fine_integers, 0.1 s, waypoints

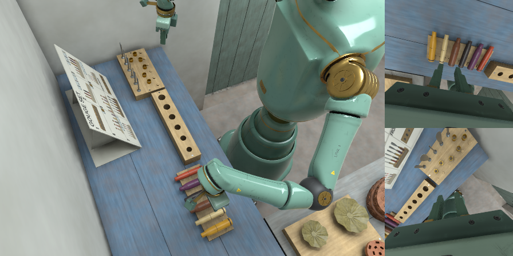R 498 -263 1016, 6 -2 -100, -34 -94 -1, 26. L 448 386 922, -9 -2 -100, 24 -97 0, 28. Base. Camera 621 643 1814, -16 -50 -85, -98 21 6
49801,-26277,101633,30889,-5401,1018,2610,44762,38554,92246,31037,3794,-1432,2804,0,0,0

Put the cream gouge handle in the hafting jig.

49820,-26286,101636,30883,-5462,1010,2610,45920,41582,85074,30428,3738,-5050,2804,-6,-1,0
